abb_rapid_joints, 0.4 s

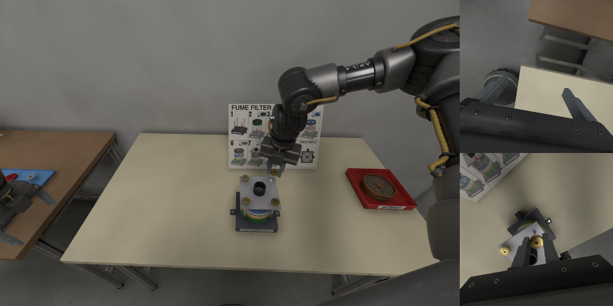R joints 113 35 -119 116 -68 10 -156, 479 -257 1052, -1 0 -100, -59 -81 0, 25. L joints 108 57 -122 96 -73 8 21, 502 470 1011, 0 0 -100, 96 -28 0, 110. Torso joints 819. Base. Camera 131 -18 1519, 70 -17 -69, -24 -97 0
T_ROB_R: MoveAbsJ [112.8,35.1,-119.2,115.6,-68.1,10.5,-156.3], vmax, fine, tool0;
T_ROB_R: g_MoveTo 24.6;
T_ROB_L: MoveAbsJ [108.5,56.7,-122.2,95.7,-72.6,8.1,21.0], vmax, fine, tool0;
T_ROB_L: g_MoveTo 110.0;
Set_torso [819.4];
Set_base [0.0,0.0,0.0];

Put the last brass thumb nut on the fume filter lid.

T_ROB_R: MoveAbsJ [110.7,34.1,-119.9,114.5,-66.9,8.5,-163.0], vmax, fine, tool0;
T_ROB_R: g_MoveTo 15.7;
T_ROB_L: MoveAbsJ [108.5,56.8,-122.2,95.7,-72.5,8.1,20.9], vmax, fine, tool0;
